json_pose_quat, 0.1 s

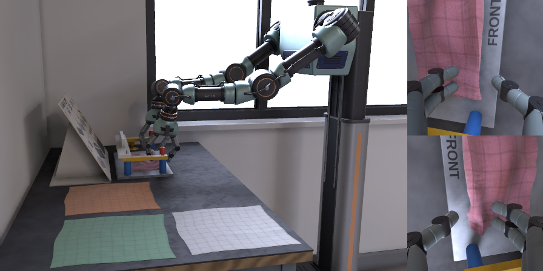R 681 -85 53, 16 19 -97, 98 2 17, 43, tips 0 -31 146, 12 30 147, -12 29 147. L 673 85 50, 17 -18 -97, -99 -2 -17, 44, tips 0 31 146, 12 -29 147, -12 -30 146. Base. Camera 845 1581 426, -21 -96 -19, -98 22 1
{"right": {"position": [0.681, -0.085, 0.053], "rotation": [0.005, -0.689, -0.714, -0.125], "gripper": 0.043, "thumb": [0.000, -0.031, 0.146], "index": [0.012, 0.030, 0.147], "middle": [-0.012, 0.029, 0.147]}, "left": {"position": [0.673, 0.085, 0.050], "rotation": [0.002, 0.702, -0.701, 0.124], "gripper": 0.044, "thumb": [0.000, 0.031, 0.146], "index": [0.012, -0.029, 0.147], "middle": [-0.012, -0.030, 0.146]}, "base": [0.000, 0.000, 0.000]}

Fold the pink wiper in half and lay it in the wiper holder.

{"right": {"position": [0.683, -0.085, 0.039], "rotation": [0.005, -0.688, -0.715, -0.126], "gripper": 0.044, "middle": [-0.012, 0.030, 0.147]}, "left": {"position": [0.676, 0.085, 0.036], "rotation": [0.001, 0.702, -0.701, 0.125], "thumb": [0.000, 0.031, 0.145], "index": [0.012, -0.030, 0.146]}}
